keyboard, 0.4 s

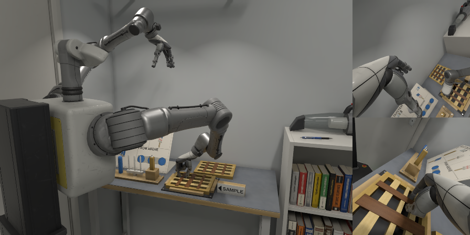R 33 575 1247, -5 100 -4, -94 -3 34, 4, tips 16 36 134, 17 65 135, 7 48 68, -11 46 60. L -62 -9 1263, 0 100 0, -65 0 -76, 104, tips 9 10 133, 25 -112 135, 6 -113 135, -11 -113 131. Base. Camera 602, 0 20 98, 100 1 0

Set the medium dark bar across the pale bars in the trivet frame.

R> r8 z3 thumb 0 -5 1 index 0 6 1
